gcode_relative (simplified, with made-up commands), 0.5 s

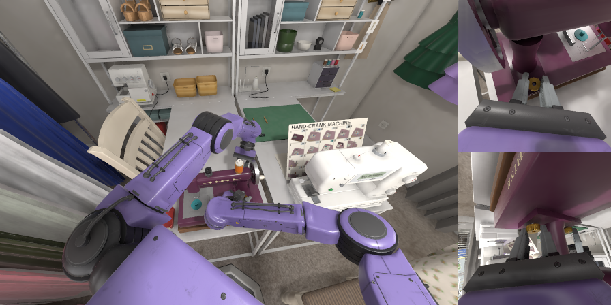R 402 138 125, 73 -9 -68, 13 99 0, 25. L 492 213 125, -69 -14 -71, -20 98 0, 25. Base. Camera 118 41 719, 58 35 -74, 52 -85 0

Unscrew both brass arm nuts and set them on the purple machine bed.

T1 G91 G1 X5.6 Y-0.9 Z2.7 A0.1 B0.4 C53.3 S0.1
T2 G91 G1 X-1.6 Y2.6 Z-1.0 A-0.2 B-0.1 C53.2 S0.3
